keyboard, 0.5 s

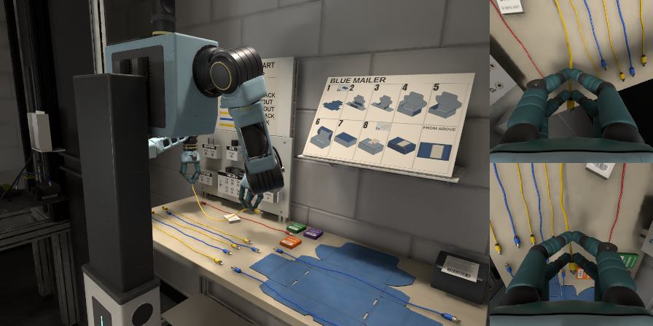R 26 398 1090, -7 100 7, 65 -1 76, 0, tips 19 -4 132, 19 7 133, -19 9 130, -19 -8 130. L -236 365 1325, 3 100 -6, -92 0 -38, 0, tips 19 5 131, 19 -5 132, -19 -9 130, -19 7 129. Base. Camera 520, 0 21 98, 100 -2 0

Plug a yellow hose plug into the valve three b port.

R> d10 r33 s16 k2 q22 l3 L> d66 r14 s72 i2 e38
